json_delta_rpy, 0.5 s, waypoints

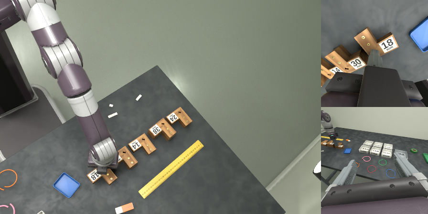R 292 -329 256, 92 31 -26, 37 -90 22, 94. L 586 164 36, 0 0 -100, -60 -80 0, 0. Camera 809 32 1131, -25 36 -90, 57 81 17

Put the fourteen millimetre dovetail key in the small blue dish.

{"right": {"position": {"x": 1.6, "y": 0.4, "z": 0.1}, "rotation": {"roll": 0.0, "pitch": 0.2, "yaw": 0.0}}, "left": {"position": {"x": -55.3, "y": 46.2, "z": 32.1}, "rotation": {"roll": -5.3, "pitch": -10.3, "yaw": 29.9}, "grip": 0.16}}
